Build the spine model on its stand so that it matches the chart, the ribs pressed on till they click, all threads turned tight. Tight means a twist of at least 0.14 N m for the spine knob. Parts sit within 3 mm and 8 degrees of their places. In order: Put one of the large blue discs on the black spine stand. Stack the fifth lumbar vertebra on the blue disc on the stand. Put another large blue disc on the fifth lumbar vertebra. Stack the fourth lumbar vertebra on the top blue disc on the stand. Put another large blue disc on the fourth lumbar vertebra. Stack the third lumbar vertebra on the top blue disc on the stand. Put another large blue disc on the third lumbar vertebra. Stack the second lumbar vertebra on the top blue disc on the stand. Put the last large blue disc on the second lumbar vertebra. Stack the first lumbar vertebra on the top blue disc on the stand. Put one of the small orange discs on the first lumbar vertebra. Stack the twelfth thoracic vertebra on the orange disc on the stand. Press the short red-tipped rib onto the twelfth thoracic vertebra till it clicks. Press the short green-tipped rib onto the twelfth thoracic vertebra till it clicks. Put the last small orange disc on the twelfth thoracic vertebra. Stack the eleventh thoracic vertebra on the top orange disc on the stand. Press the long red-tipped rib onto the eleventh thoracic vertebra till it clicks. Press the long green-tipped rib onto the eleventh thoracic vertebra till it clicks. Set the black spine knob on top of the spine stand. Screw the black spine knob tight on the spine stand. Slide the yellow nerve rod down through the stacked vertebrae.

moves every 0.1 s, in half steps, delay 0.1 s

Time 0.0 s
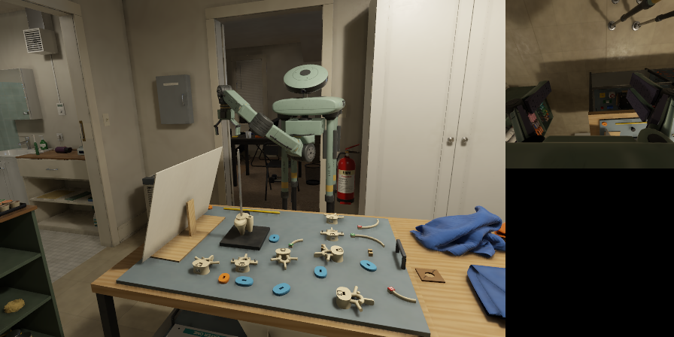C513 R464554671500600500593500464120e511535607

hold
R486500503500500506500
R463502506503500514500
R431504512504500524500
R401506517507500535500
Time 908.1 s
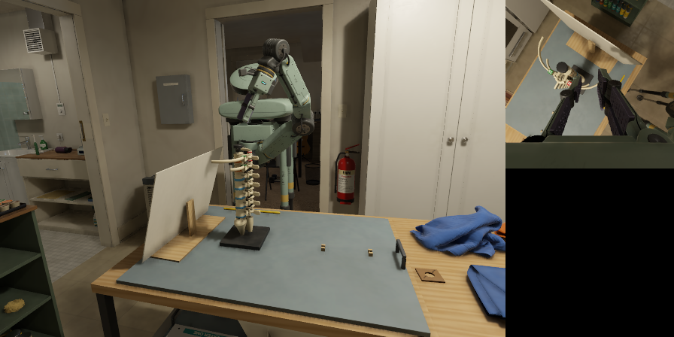C513 R496518506454588487465495594027e557531567

R517538526534444506500e532524519
R520546526534444503500e535522524
R521552527534444500497e537524526
R524558527533442499500e537522531
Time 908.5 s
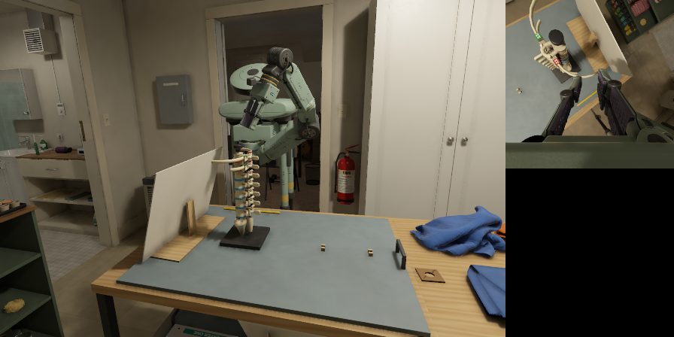C513 R500527512455589490432474569027e565536572

R524560524531442497500e535522533
R524564524531444497500e532520535
R525568526530442496500e531520537
R525574526527442493500e530516544
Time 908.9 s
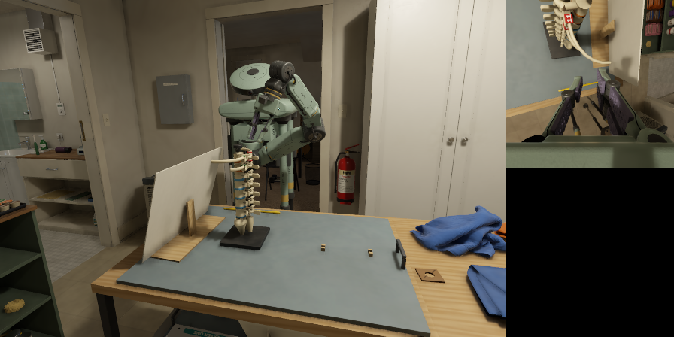C513 R504540517460592493411464529024e572540579

R527578527527442490500
R527584527527440490500
R527584524524442490500e524512544
R528588526521440487500e524524535
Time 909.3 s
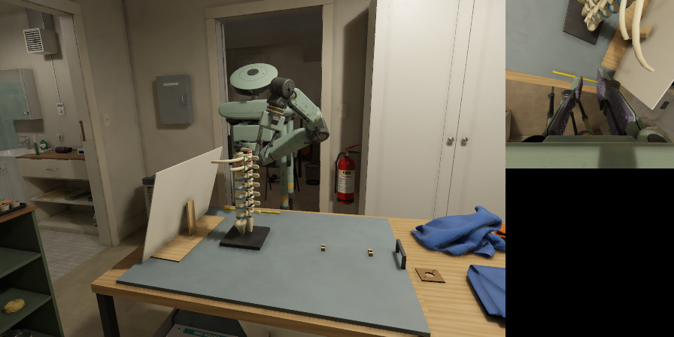C513 R510556522469595495407469483024e577542590

R530592524520440486500
R530594524517440486500
R528596526516440485497
R528600526514438483500e511504537
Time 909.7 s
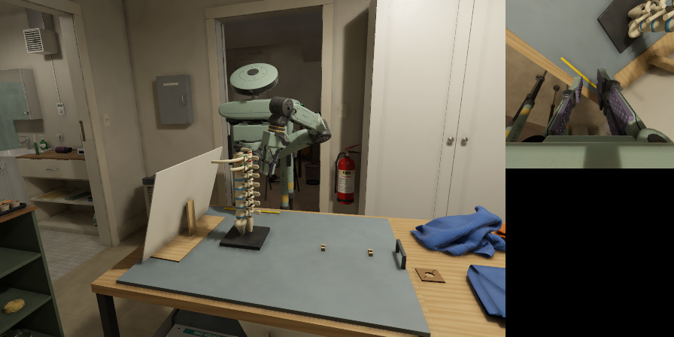C513 R516576527480598497421482442024e580543599

R530602524511438483500e513518524
R531602523509440483500e511518520
R530598524507442482500e513526513
R524580518504454484500e510524504
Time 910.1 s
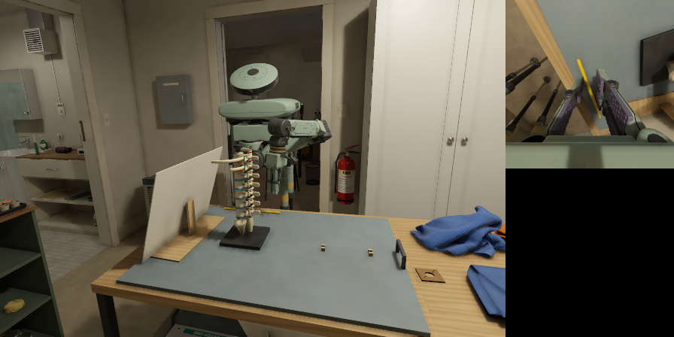C513 R521595532492600499448495415021e582546603

R517560514503466489500e504512504
R510532507501482493500e501498504
hold
hold
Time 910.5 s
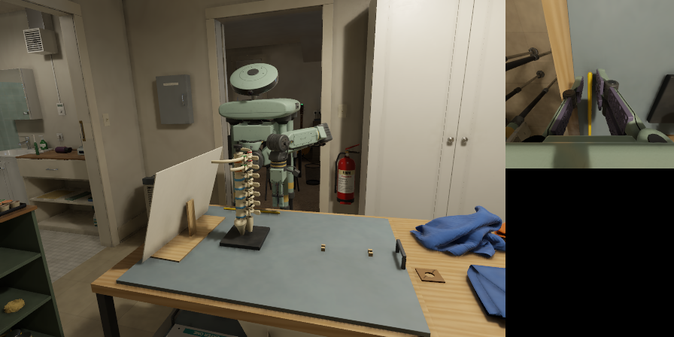C513 R525608535500600500471500404021e583549604

R500500500500500500500
hold
R497510500
R497522500
R497534500
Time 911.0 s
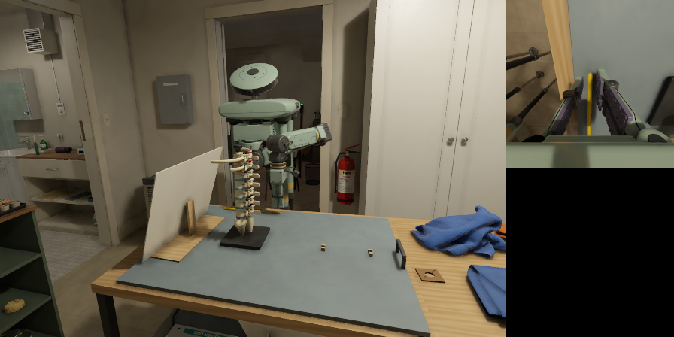C513 R525610535501600500471501404021e583550603

R497536500499502501500
R497532500
R499524501
hold
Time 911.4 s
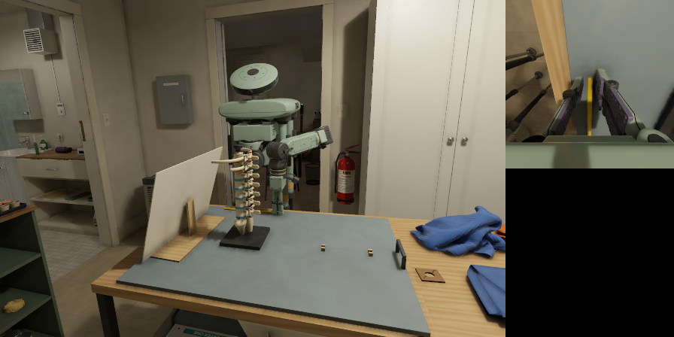C513 R524616535500600500470500404021e584552603

R500504500
hold
R500500500500500500479
hold
hold
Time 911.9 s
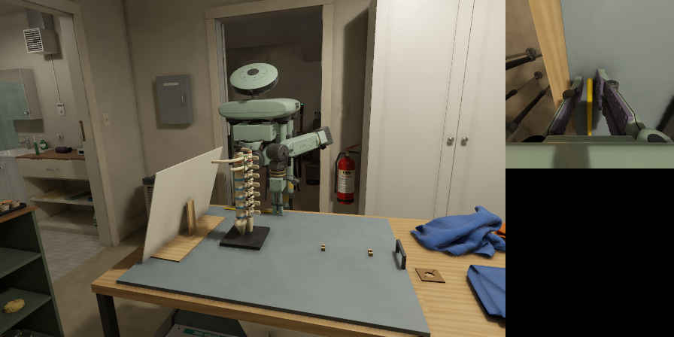C513 R524617535500600500470500404020e584553603

hold
hold
hold
hold
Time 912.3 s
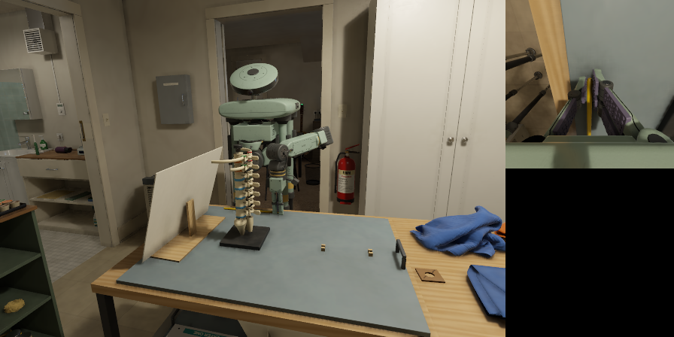C513 R524617535500600500470500404009e584553603

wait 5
R500504500
hold
hold
R499478496499506504500
R499446490494516508500
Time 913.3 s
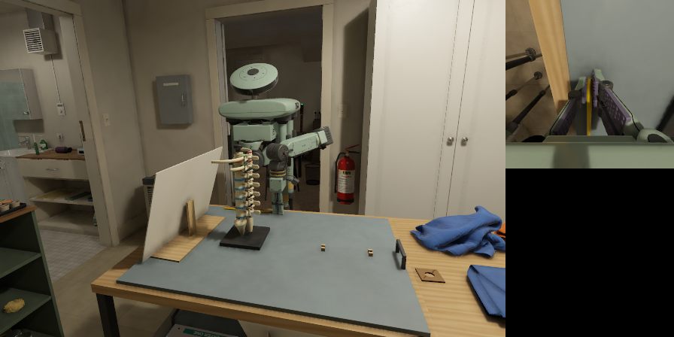C513 R524616535499600499469499405008e584553603

R499406482489532517500
R497384475484544524500e508526511
R497376469479552527500
R496380465474554528500
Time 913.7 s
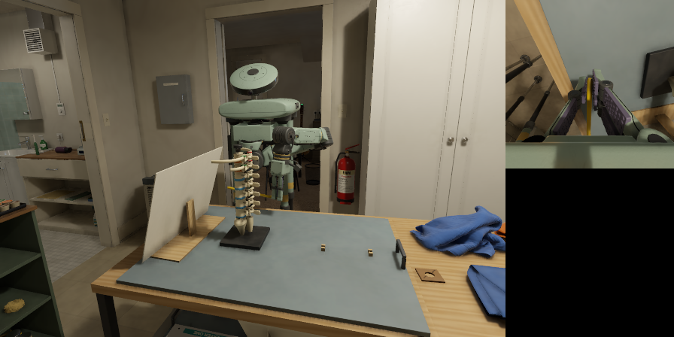C513 R524594530483598491445483418008e586556606

R496380465469556528500
R494384466466554525500
R496384465462554524500
R496388465460552522500
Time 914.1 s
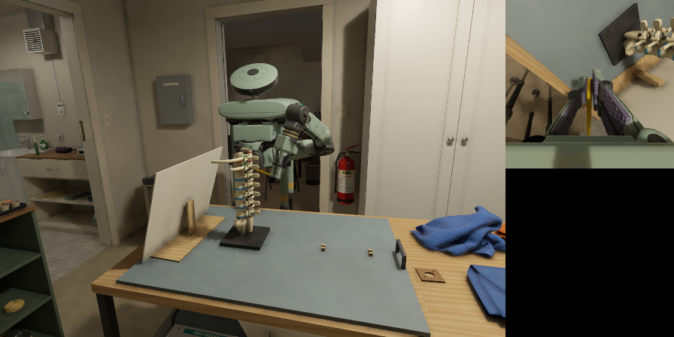C513 R523572524463591481426459446008e587561603

R496390465456550521500
R496388465455548520500
R494390466450544518500
R494392466449542517500
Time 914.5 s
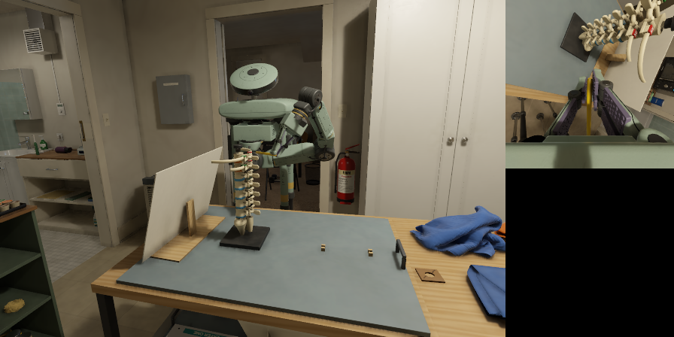C513 R522546516440575471423436496008e585566591

R496392465446538517500
R496390465443536517500
R496390465441534514500
R493390465438530514500
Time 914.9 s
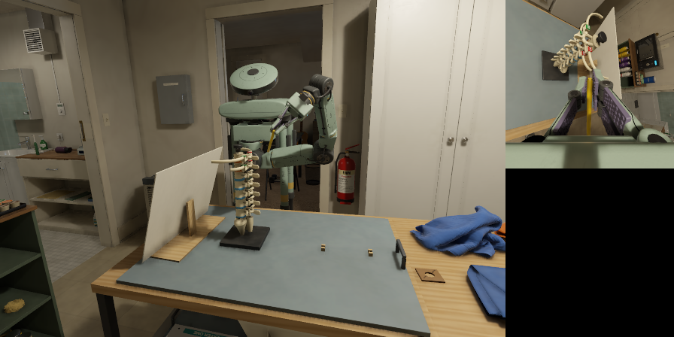C513 R522524509424554464435436540008e581566580

R493388465436526512500
R494390463435522511500
R494388463433520510500
R493392465433516512500
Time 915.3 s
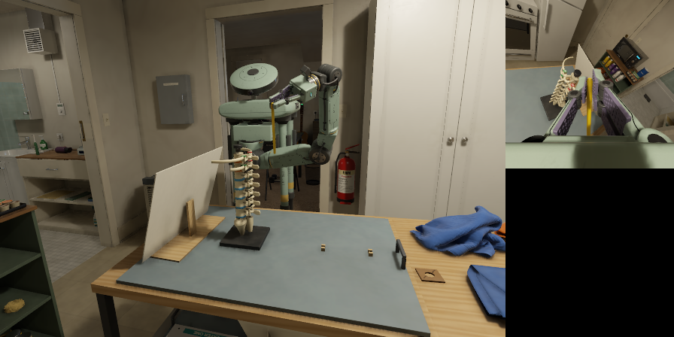C513 R521501502414530459449458575008e575563570

R493392465433512512500
R492396466435508511500
R489414469446504508500
R489438474460500505500
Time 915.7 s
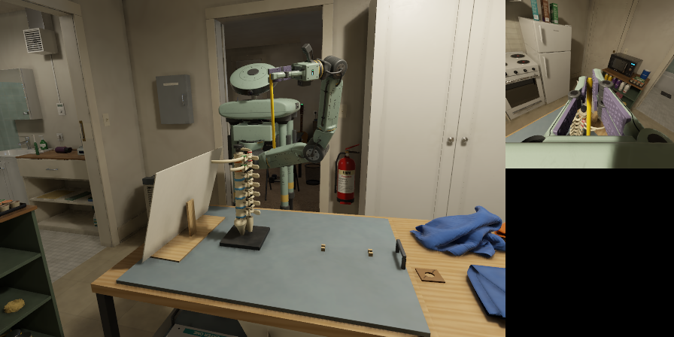C513 R520483496410508457457488589008e569560563

R492466486479498504500
R497488494492498503500
R499498499
hold
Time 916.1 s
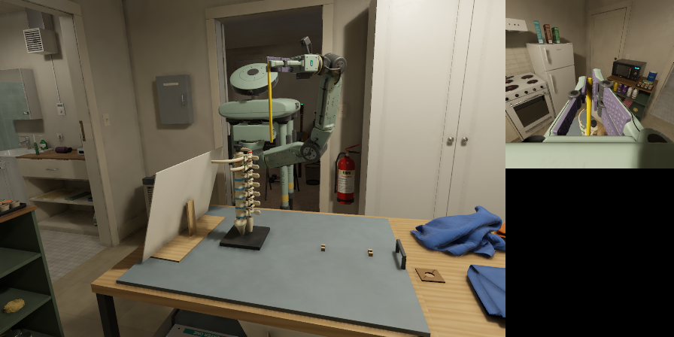C513 R519477494410500456456500590008e566558559

hold
hold
R483500491
R465500481
R441500471501502501500
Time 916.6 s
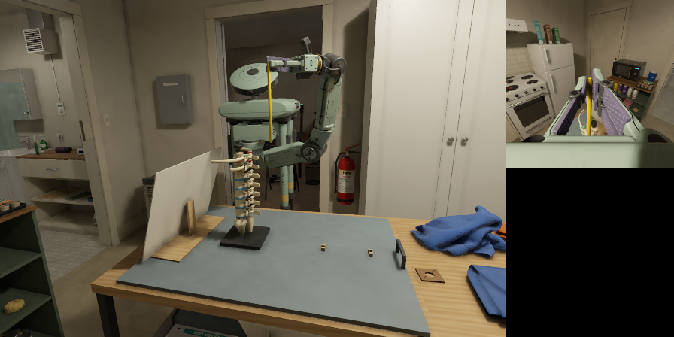C513 R516477493410500456456500590008e565558558

R429498466
R421502463
R428508467501500501500
R453520479
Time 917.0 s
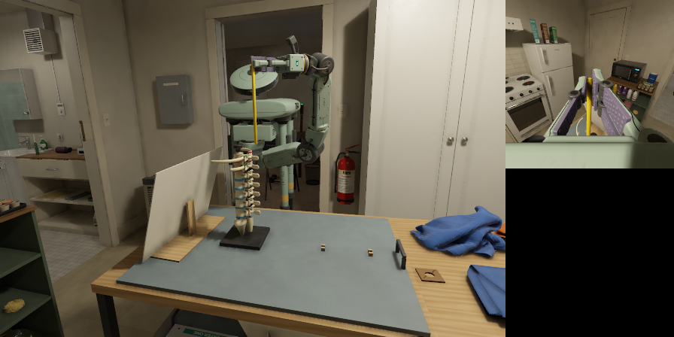C513 R502477486410500457457499590008e559558553

R482528490
R500520497
hold
hold
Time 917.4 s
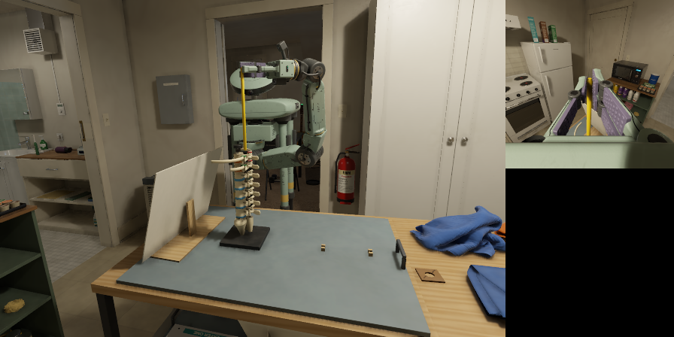C513 R498481484410499457457498590008e560561552

hold
R500502500
R500506500
R500510500
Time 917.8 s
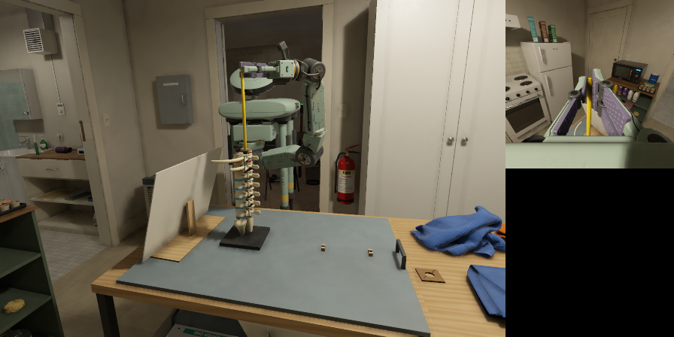C513 R497481484410499457457498590008e560562552

R500512500
R500512500
R500512500
R500512500
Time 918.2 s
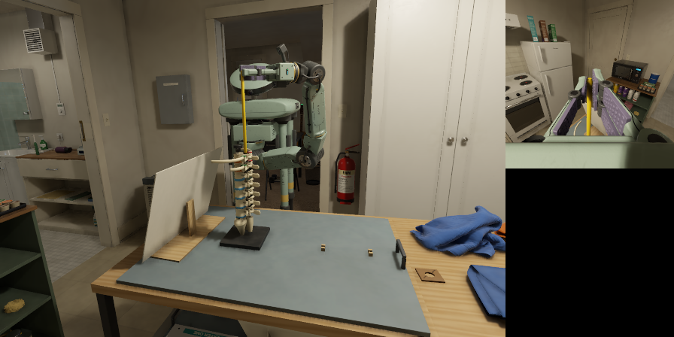C513 R497484484410499457457498590008e560564552

hold
hold
hold
R500516500e500516494
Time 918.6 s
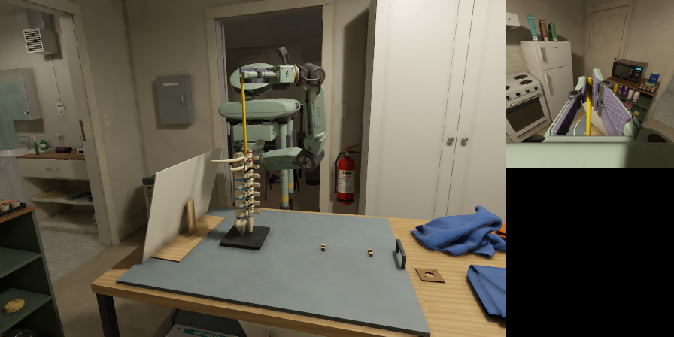C513 R497485484410499457457498590008e561565552

R500536500
R501558499
R501570499
R501576501
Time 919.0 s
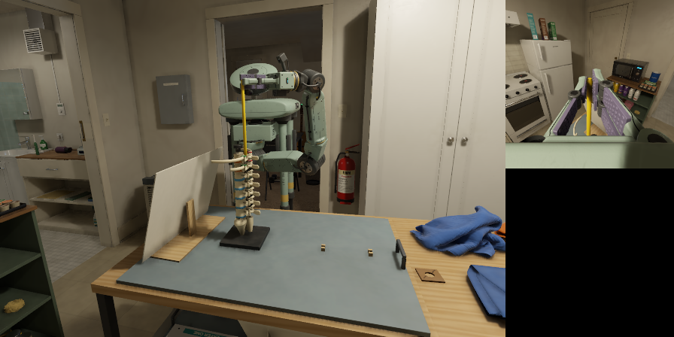C513 R497493484410499457457498590008e563575552

R501578501
R500580500
R501580499
R500578500
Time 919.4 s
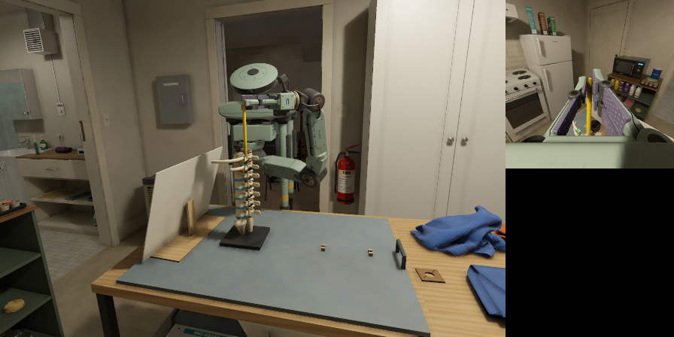C513 R498510484410499457457498590008e565590555

R500578500
R500578500
R501574499
R500560500
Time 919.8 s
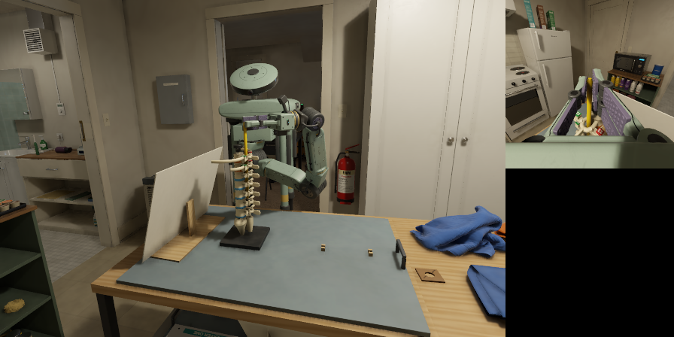C513 R498526484410499457457498590008e564604559

R500544500
R500522500
hold
R500500500501500499500
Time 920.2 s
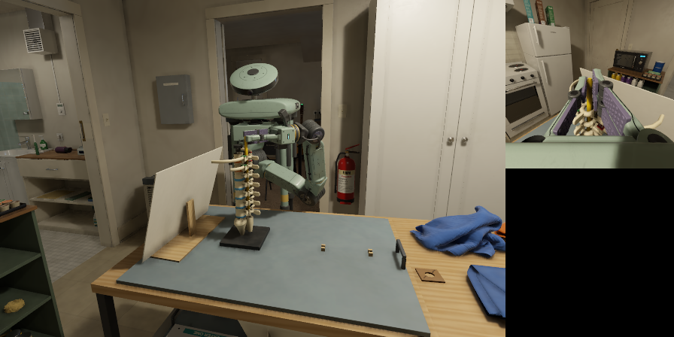C513 R498533484410499457457498590008e564608560

hold
hold
R500504500
R503508500499498499500
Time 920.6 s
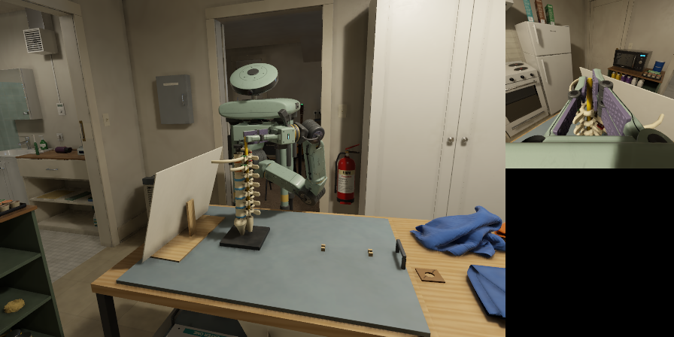C513 R498533484410500457457498590008e564608560

R503512500
R501512499
R500512500
R500512500
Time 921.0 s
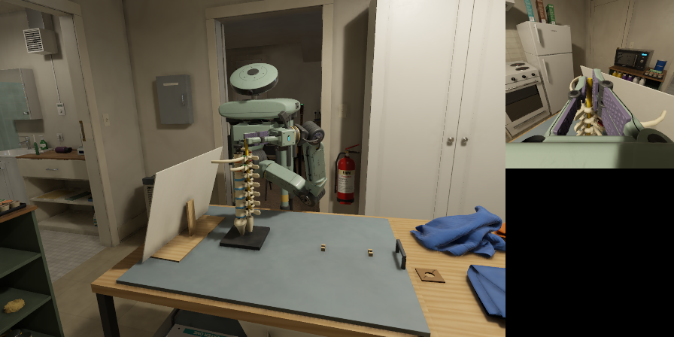C513 R498536484410500456456498590008e564610561

R500512500
R501512499
R501510499
R500510500
